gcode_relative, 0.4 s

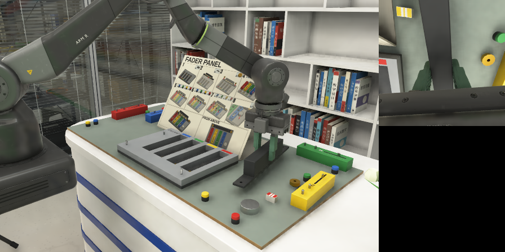R 604 -379 69, 0 0 -100, 20 -98 0, 32. Base. Camera -119 -880 465, 62 70 -34, 75 -67 -1

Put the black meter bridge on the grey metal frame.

G91 G1 X-52.7 Y62.7 Z35.9 A0.1 B0.0 C-25.6 S0.0
